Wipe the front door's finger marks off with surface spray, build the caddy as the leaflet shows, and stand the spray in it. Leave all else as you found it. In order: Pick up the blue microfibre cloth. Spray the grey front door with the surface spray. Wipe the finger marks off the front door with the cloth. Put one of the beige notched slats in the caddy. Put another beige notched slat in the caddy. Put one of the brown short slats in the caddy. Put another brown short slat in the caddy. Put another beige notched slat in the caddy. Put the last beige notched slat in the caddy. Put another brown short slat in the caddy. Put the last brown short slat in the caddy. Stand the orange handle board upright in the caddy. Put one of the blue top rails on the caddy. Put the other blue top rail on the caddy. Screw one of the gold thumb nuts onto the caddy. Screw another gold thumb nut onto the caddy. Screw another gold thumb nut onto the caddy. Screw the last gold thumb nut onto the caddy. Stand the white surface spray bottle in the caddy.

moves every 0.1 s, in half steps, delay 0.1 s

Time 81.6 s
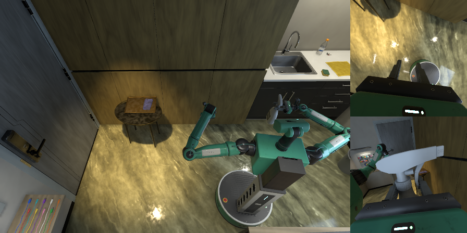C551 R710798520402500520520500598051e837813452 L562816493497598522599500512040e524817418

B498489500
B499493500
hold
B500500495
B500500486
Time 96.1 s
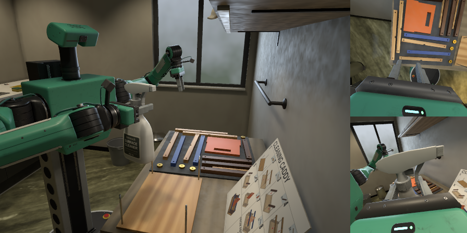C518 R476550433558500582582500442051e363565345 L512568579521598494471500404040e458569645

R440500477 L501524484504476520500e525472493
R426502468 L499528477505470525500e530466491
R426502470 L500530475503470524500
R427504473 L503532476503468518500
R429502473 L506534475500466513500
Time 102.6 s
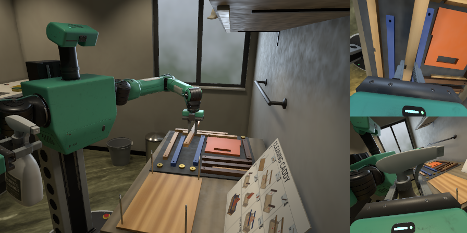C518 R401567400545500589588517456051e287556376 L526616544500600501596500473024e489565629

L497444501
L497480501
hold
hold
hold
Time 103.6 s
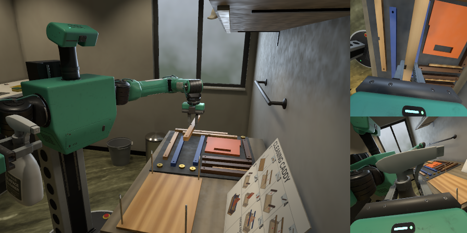C518 R401567400545500589588517456051e287557376 L525608529500600501596500473024e501568617

L488496393498498499500
L489496396
L489496396
L489496396
L492496394
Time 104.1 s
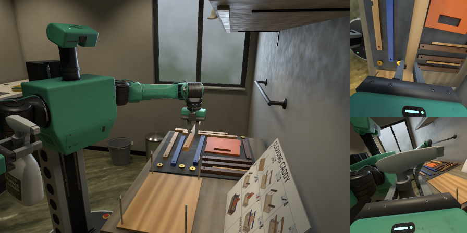C518 R401567400545500589588517456051e287557376 L523608501500600500597500474024e518573591

L491494396500498500500
L489494396e533498391
L489496396e526474397
L492496394498500499500e520474397
L491494396e513490399
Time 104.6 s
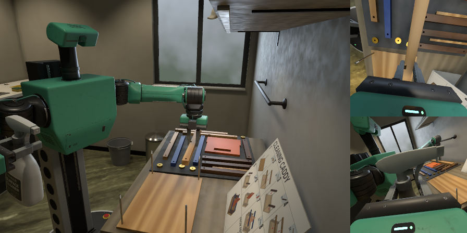C518 R401567400545500589588517456051e287556376 L521607472500600501597500475024e526571562

L491496396498498499500e507496393
L491496396498498499500
L492496394
L492494399
L492494413
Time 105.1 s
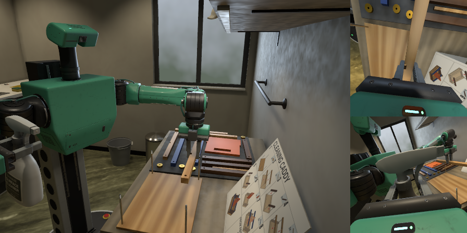C518 R401567400545500589588517456051e287557376 L519607443500600501597500476024e526569534

L494496427500498500500
L497500444
L496506459
L497518478
L499528491
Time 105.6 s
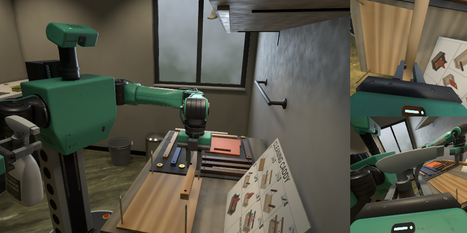C518 R401567400545500589588517456051e287557376 L518608429500600501597501477024e523569520

L500522500
L499508502
L499498504501500498500
L499498504
hold
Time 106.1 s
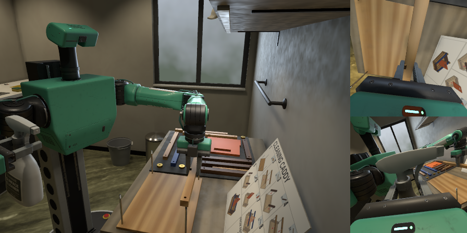C518 R401567400545500589588517456051e286557376 L518612428501600502597500477024e522570519

hold
hold
hold
L501496504
hold
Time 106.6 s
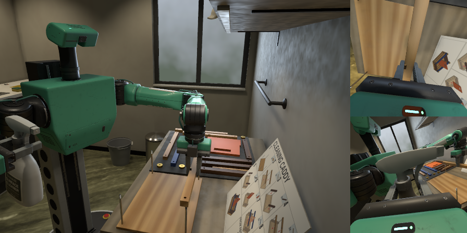C518 R401567400545500589588517456051e287557376 L518612428501600502597500477024e522570519

hold
hold
L501500503
L502502501
L502506501
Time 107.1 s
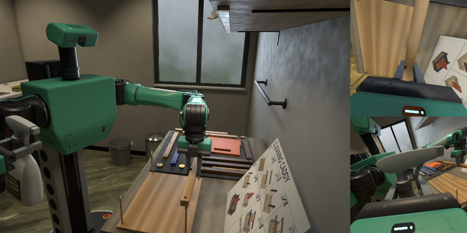C518 R401567400545500589588517456051e287557376 L518612428500600502597500477024e522571519

L499506502
L497504503
hold
L499500502
L504500501
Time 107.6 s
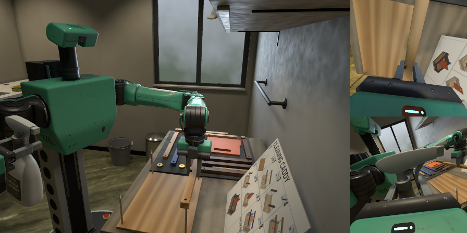C518 R401567400545500589588517456051e287557376 L518613428501600501597500477024e522571519

L503500505
L499500508
L497498503
L496498499
L500498500
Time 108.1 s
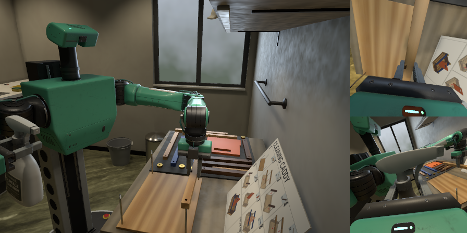C518 R401567400545500589588517456051e287557376 L518614428501600502597500477024e522571519

L503500505
L501502504
L497502503
hold
hold
